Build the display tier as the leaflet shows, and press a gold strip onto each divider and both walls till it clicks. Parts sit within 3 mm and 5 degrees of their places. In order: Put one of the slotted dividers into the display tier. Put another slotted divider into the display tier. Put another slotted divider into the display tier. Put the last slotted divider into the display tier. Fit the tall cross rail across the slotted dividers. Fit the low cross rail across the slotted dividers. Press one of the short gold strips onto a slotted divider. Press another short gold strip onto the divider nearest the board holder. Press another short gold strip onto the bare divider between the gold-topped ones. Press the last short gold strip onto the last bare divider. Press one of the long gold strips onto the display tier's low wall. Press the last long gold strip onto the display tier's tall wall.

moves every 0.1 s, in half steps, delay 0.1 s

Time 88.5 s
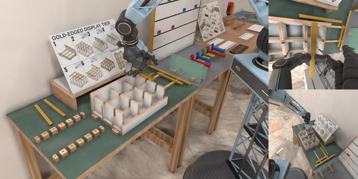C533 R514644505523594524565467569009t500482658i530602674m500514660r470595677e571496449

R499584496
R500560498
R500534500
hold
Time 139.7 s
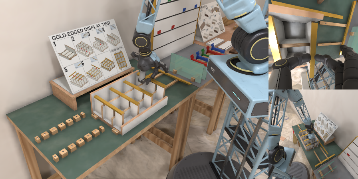C533 R531661523522594524564467569009t500481658i530595676m500513661r470595676e544490471

R491508504507498494500
R497508503
R503504503502500500500
R505502503
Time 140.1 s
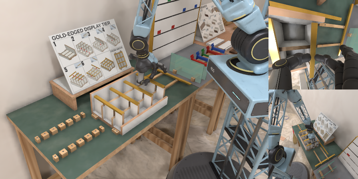C533 R529663524525593528563463568009t500481658i530595676m500513661r470595676e540493467

R505502503
R507500505498500500500
R505502505495500503500
R503504503491500508500
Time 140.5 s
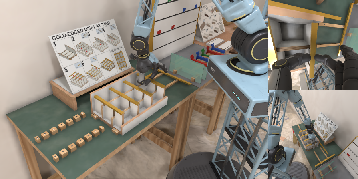C533 R530663525525593527563463568009t500481658i530595676m500513661r470595676e540494467

R500504500490500510500
R498504498488500513500
R498504498488500511500
R500502500490500508500
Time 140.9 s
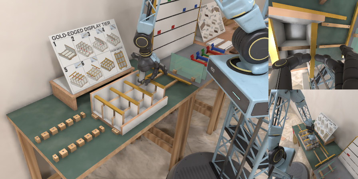C533 R530664525518596520565473571009t500481658i530595676m500513661r470595676e543491476

hold
hold
hold
R500508500t500510494i500502499m500485491r500501500
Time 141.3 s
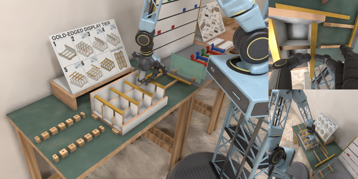C533 R530664524516597517566477572009t500481658i530595676m500513661r470595676e546489482

R500514500t500513493i500501499m500481489
R500520500
R500524500i500499500r500499500
Rt500512494m500479489
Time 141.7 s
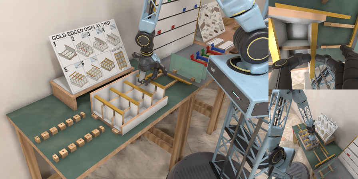C533 R530665524515597517566477571010t500482657i530595676m500515659r470596676e545489482

hold
R500520502
hold
Rt500508497m500483494
R500512502t500503499m500494498
R500506502t500499500m500499500
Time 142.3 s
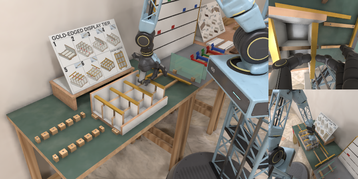C533 R530665524515597517566477571010t500482656i530595676m500516658r470595676e545490482

R500502502m500501500
Rt500498500
R500500500m500502501
R500498500t500496500i500502499m500504501r500502499
R500496500t500493501i500511495m500508501r500511495
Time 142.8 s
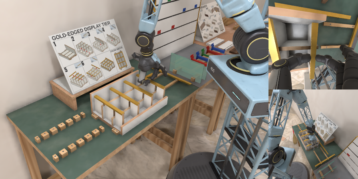C533 R530665524516597517566477572012t500481656i530595676m500516658r470595676e545490482

Rt500493501i500516491m500508501r500520489
Rt500494501i500521488r500520488
Ri500518488r500516489
Rt500498501i500513491r500511491
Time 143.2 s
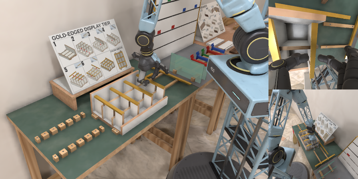C533 R530665524516597517566477572027t500474657i530610668m500524659r470612667e545489482

Ri500506494r500507494
R500496500t500499501i500504496m500501501r500505496
R500480500t500496500i500503497m500504500
R500456502498498500500t500493500m500508500
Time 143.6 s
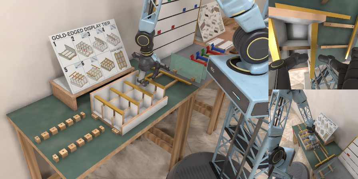C533 R530664524516597517566477572030t500472658i530622659m500525660r470623658e545489482

R503426505496486501500t500490503m500511503
R504404511494472499500t500488508m500512508
R507398521492456500500t500487513m500512513
R511404532487444499500t500489515m500511515
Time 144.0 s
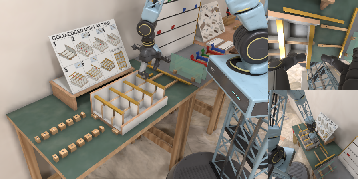C533 R530650526513598516558479579049t500464661i530624657m500536663r470625657e560479482

R515418544487440499500t500489511m500510510
R517432554490442500500
R518446557492444500500
R520460563492446500500
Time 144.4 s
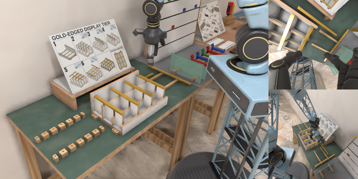C533 R533632534507599513520486597077t500449676i530624657m500549678r470625657e582469488

R521470569494448499500
R522480573494448501500t500500499
R522488573495448503500
R524496575497448503500
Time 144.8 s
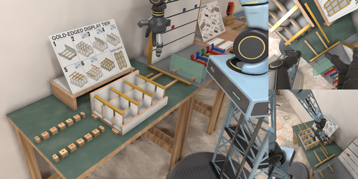C533 R537625548503599510481491598079t500448676i530624657m500550678r470625657e591467494

R524506575498448502500
R524516575498446502500
R524524575498446502500e515518568
R523536571499446504500e514522577
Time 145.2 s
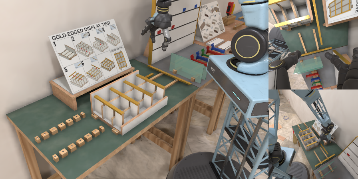C533 R542626564497600507445492583079t500448676i530624657m500550678r470625657e593469504

R522548565499442506500
R519560559499440506500
R515572550501438506500
R515586540504436507500
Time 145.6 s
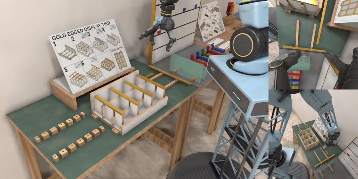C533 R546635578492600504416491554079t500448676i530624657m500550678r470625657e596475522

R510598529504434509500
R508604519504438511500
R504604509504454509500
R502594502503472505500
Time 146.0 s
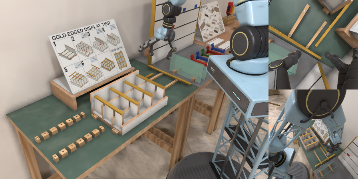C533 R548656585485599500402485510079t500448675i530624657m500550678r470625657e601488545

R500572498502486502500
R500548498
R502522500
hold
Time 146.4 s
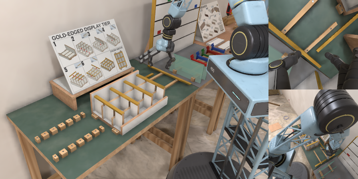C533 R548672586483599499402483496079t500448675i530624657m500550678r470625657e599499557

hold
hold
hold
R498512502
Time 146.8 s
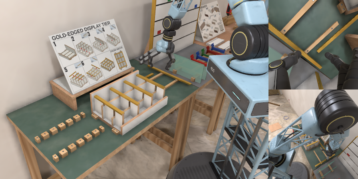C533 R548672586483599500402483497079t500448675i530624657m500550678r470625657e599499558

R498524502
R500526502
R502522502
R502514500
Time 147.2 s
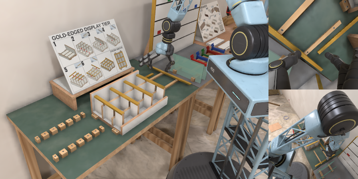C533 R548677586483599499401483497079t500448675i530624657m500550678r470625657e597502560

R500512498
hold
R500504498
R495504485500500502500
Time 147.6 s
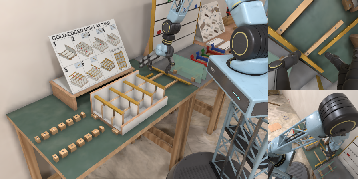C533 R548679586483599500401483497079t500448675i530624657m500550678r470625657e596504561

R491502469t500499501
R491502465
R492502473
R494500483
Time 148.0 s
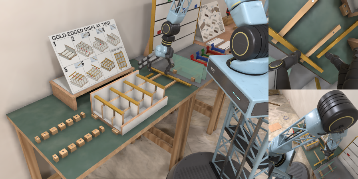C533 R547678581483599500401483496080t500447676i530624657m500550678r470625657e593503559

R496494493
R498482498
R500474500
R500480500
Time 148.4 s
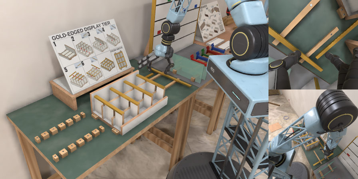C533 R546676580483598500402483497080t500447676i530624657m500550678r470625657e593501558

hold
hold
hold
R500490498
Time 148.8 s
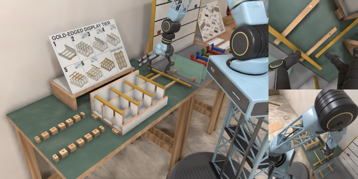C533 R546674580482598500402482497080t500447676i530624657m500550678r470625657e595499557

R500482500
R502484500
hold
hold
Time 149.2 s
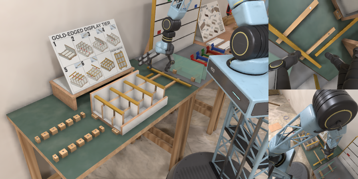C533 R546672580482598500402482497080t500447676i530624657m500550678r470625657e596497555

hold
Rm500501501
Rt500494502i500496504m500507502r500495504
Rt500481503i500485511m500519503r500485511
Rt500472503i500474518m500526502r500477516
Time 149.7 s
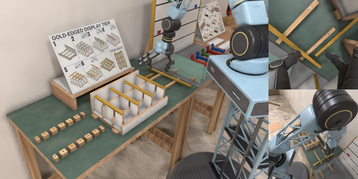C533 R546672580482598500402482497087t500444677i530623659m500554679r470622660e596497555

Rt500469499i500471517m500533498r500472516
Rt500479498i500479511m500523497r500479511
Rt500485496m500514497
hold
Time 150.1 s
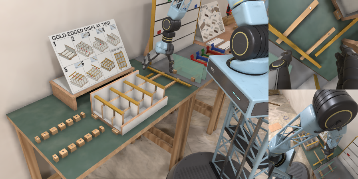C533 R546672580482598500402482497152t500413678i530593677m500588679r470593677e596497555

hold
R500496500t500499499i500498500m500498500r500497500
R500490500t500504500i500495500m500494500r500494500
R500486500t500508500i500492500m500491500r500491500
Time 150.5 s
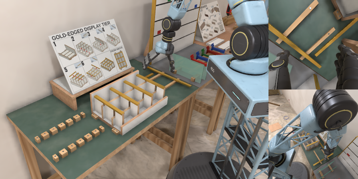C533 R546671580482598500402482497153t500408676i530589678m500589678r470589678e596497555

R500486500t500510500i500490500m500490500r500490500
R500484500t500510500i500490500m500490500r500490500
R500482500t500509500i500489500m500490500r500490500
R500480500t500507500i500490500m500490500r500490500
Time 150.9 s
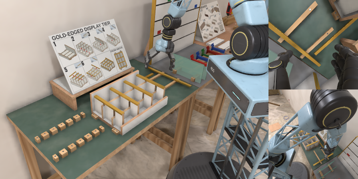C533 R546668580482598500402482497133t500420676i530577679m500576678r470576678e598495553

R500478500t500506500i500490500m500489500r500489500
R500474500t500506500i500489500m500489500r500489500
R502470500t500507499i500489500m500489500r500488500
R502466500t500508499i500489500m500489500r500488500
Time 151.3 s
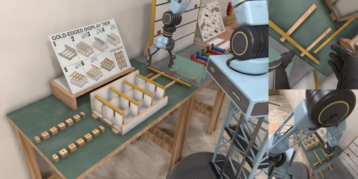C533 R546663580482598500402482497113t500427677i530564679m500563678r470564678e600492550

R502464500t500509499i500490500m500489500r500488500
R504464499t500509500i500489500m500489500r500489500
R506464501t500510500i500489500m500488500r500489500
R506464501500498500500t500510500i500489500m500488500r500488500
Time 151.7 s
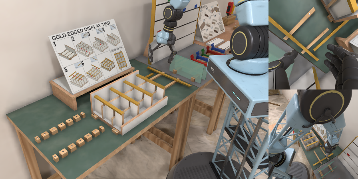C533 R547655580482598500402482497091t500436676i530551679m500550678r470550678e603487546

R508464500500496498500t500511500i500489500m500488500r500488500
R510466500502490498500t500510500i500488500m500488500r500488500
R514468499503484495500t500510500i500488500m500488500r500488500
R518474498503480495500t500511500i500488500m500488500r500488500
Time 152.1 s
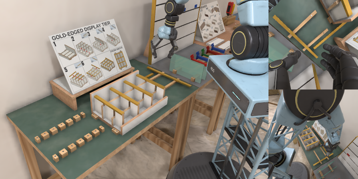C533 R549648580484599500402484491065t500448676i530538679m500536678r470536678e607483540

R520480498503478495500t500512500i500488500m500488500r500488500
R524488499501478496500t500512500i500494500m500494500r500495500
R526496499501478496500t500512500i500494500m500495500r500495500
R526508497503480493500t500512500i500495500
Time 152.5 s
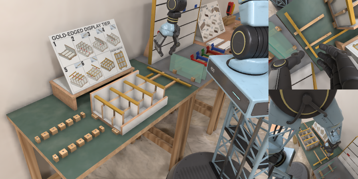C533 R554644579487599500404487475041t500460676i530527679m500525678r470525678e611480537

R524516497503480493500t500512500
R518522498501478496500t500502499i500497499m500498499r500498499
R516526501501478496500t500507497i500495498m500495498r500495498
R512528499503478495500t500503500i500500499m500499500r500499500
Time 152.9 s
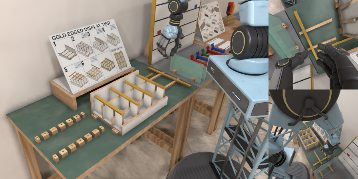C533 R559648579491600499409491460029t500470676i530522678m500522678r470522678e611481538

R505528497503478495500t500504500i500501500
R506530499501478496500t500502501m500502501r500502501
R506530501501480496500t500502500i500499500m500499500r500499500
R504530499501480496500t500509497i500495498m500495498r500496498
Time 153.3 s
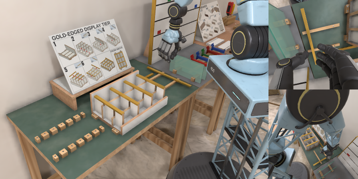C533 R561654579494600499416495446024t500474675i530522678m500521678r470521678e609484543

R503528497503478495500t500501500i500501500m500501500r500501500
R504528499503478495500t500500501i500502501
R504530499501478494500
R502532500499482496500
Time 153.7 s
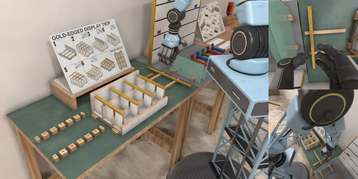C533 R562661579498600500426498433022t500477675i530521678m500521678r470521678e605488547

R502534500501484496500
R502534500502490498500
R500530498
R502528500
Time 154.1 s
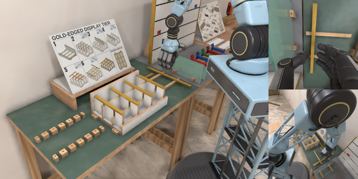C533 R562668579500600500433500426023t500476676i530522678m500522678r470522678e600492551

R502526500500500500500
R500524498
R500520500
R500516500
